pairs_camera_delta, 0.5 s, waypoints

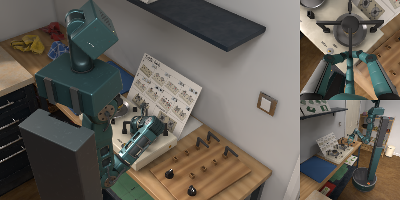R -32 158 1685, 4 40 92, 83 50 -25, 4, tips 0 -9 152, 10 6 153, -8 5 151. Base. Camera 1343, 0 -78 -63

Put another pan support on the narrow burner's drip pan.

position x=+0 y=+6 z=+4 rotation rx=-2.5 ry=+0.0 rz=+0.0 grip=-1 thumb thumb_x=+2 thumb_y=+19 thumb_z=-12 index index_x=-21 index_y=-21 index_z=-18 middle middle_x=+9 middle_y=-5 middle_z=-5 | base forward=+0 left=+0 turn_left=+0.0
